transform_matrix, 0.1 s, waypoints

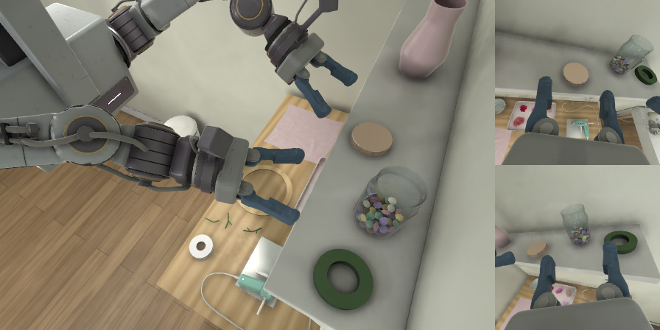R 585 -28 1483, 92 33 -19, 33 -94 0, 72. L 578 151 1485, 88 -12 -47, -14 -99 0, 72. Base. Camera 639 -200 1787, -32 46 -83, 87 50 -6
right matrix: 0.182 0.333 0.925 0.585 0.066 -0.943 0.327 -0.028 0.981 0.001 -0.194 1.483; gripper: 0.072
left matrix: 0.463 -0.137 0.876 0.578 -0.065 -0.991 -0.121 0.151 0.884 -0.001 -0.467 1.485; gripper: 0.072
base: 0.000 0.000 0.000

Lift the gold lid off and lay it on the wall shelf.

right matrix: 0.360 0.325 0.874 0.565 0.122 -0.946 0.301 -0.036 0.925 -0.001 -0.380 1.490
left matrix: 0.585 -0.128 0.801 0.548 -0.073 -0.992 -0.105 0.155 0.808 0.003 -0.589 1.504
